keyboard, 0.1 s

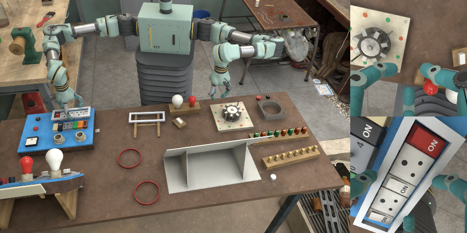R -528 1024 996, 0 100 0, -15 0 99, 80, tips 0 -55 147, 37 23 147, -39 23 147. L 206 897 981, 1 100 2, -64 2 -77, 36, tips 0 26 147, 23 -13 147, -23 -13 147. Base. Camera 1903, 0 73 68, 100 -1 0

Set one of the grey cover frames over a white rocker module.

R> a1 f1 x15 L> x1
